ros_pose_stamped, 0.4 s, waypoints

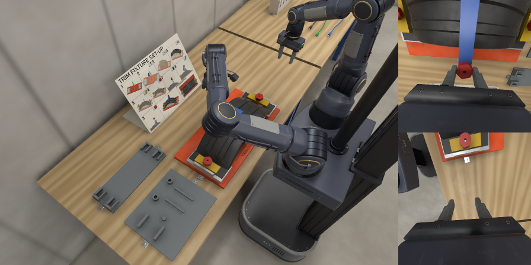R 348 -261 212, 0 0 -100, 100 -9 0, 50. L 504 119 187, 0 0 -100, 2 100 0, 38. Base. Camera 66 834 1046, 35 -48 -80, -81 -58 -1
right_pose: {position: {x: 0.3483, y: -0.2605, z: 0.2122}, orientation: {x: -0.738, y: -0.674, z: 0.001, w: 0.001}}
right_gripper: {position: 0.0499}
left_pose: {position: {x: 0.5040, y: 0.1194, z: 0.1873}, orientation: {x: -0.010, y: -1.000, z: 0.000, w: 0.002}}
left_gripper: {position: 0.0378}
base: {forward: 0.0000, left: 0.0000, turn_left: 0.000}

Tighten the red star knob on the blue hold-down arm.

right_pose: {position: {x: 0.3483, y: -0.2607, z: 0.2124}, orientation: {x: -0.738, y: -0.674, z: 0.001, w: 0.000}}
left_pose: {position: {x: 0.5042, y: 0.1191, z: 0.1876}, orientation: {x: -0.066, y: -0.998, z: 0.000, w: 0.002}}
left_gripper: {position: 0.0528}
base: {forward: -0.0001, left: 0.0001, turn_left: 0.000}
